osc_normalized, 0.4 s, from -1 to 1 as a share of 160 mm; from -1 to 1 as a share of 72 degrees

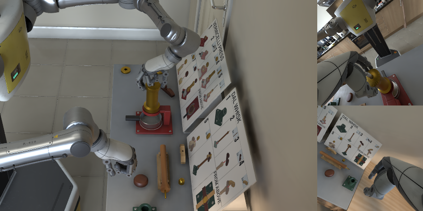R 603 -420 270, 0 0 -100, 99 16 0, 17, tips 15 28 134, 17 74 135, 6 47 80, -11 43 71. L 611 63 204, 0 0 -100, 94 33 0, 56, tips 13 -14 134, 26 -86 135, 7 -85 135, -11 -46 60. Camera 817 -1324 1397, -9 73 -68, 98 17 5

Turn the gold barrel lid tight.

[0.000, 0.006, 0.002, 0.000, 0.000, 0.000, 0.68, 0.000, 0.000, 0.000, 0.000, 0.000, 0.000, 0.000, 0.000, 0.000, 0.000, 0.000, 0.000, 0.002, 0.000, 0.000, 0.000, -0.003, 0.603, -0.22, 0.001, 0.002, -0.001, 0.000, -0.010, 0.000, 0.000, -0.010, 0.000, 0.000, 0.010, 0.049]
